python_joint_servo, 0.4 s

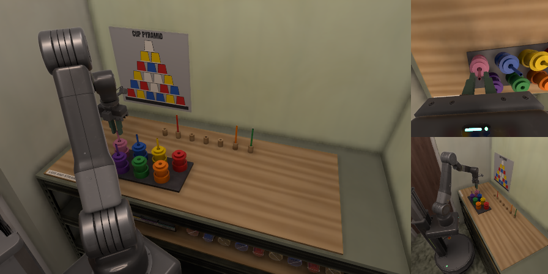R joints -56 41 77 0 61 39, 417 412 149, 0 0 -100, 29 -96 0, 19. Torso joints 475. Base. Camera -145 -439 826, 65 47 -60, 58 -82 -1
arm.servo_j([-0.977, 0.723, 1.352, -0.004, 1.063, 0.688])
arm.gripper.move(0.019)
torso.move(0.475)
base.move(0.000, 0.000, 0.000)

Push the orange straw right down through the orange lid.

arm.servo_j([-0.916, 0.644, 1.301, -0.004, 1.195, 0.626])
arm.gripper.move(0.023)
